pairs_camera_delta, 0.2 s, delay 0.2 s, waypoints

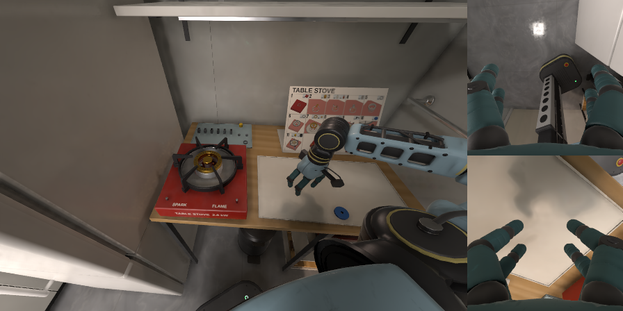R 238 100 548, -1 69 72, -89 33 -33, 53, tips 19 -35 131, 19 35 131, -19 35 131, -19 -35 131. L -458 321 55, -4 75 66, 13 -65 75, 112, tips 19 66 131, 19 -66 131, -19 -66 131, -19 66 131. Base. Head -26 45. Camera 1397, 0 -70 -71

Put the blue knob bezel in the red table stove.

R: position x=+110 y=+50 z=-7 rotation rx=+2.0 ry=-1.1 rz=+0.6 thumb thumb_x=+0 thumb_y=+0 thumb_z=+0 index index_x=+0 index_y=+0 index_z=-1 middle middle_x=+0 middle_y=+0 middle_z=+0 ring ring_x=+0 ring_y=+0 ring_z=+0 | L: position x=+0 y=+0 z=+0 rotation rx=+0.1 ry=+0.0 rz=+0.1 | base forward=+0 left=+0 turn_left=-0.1 | head pan=-0.6 tilt=+0.0
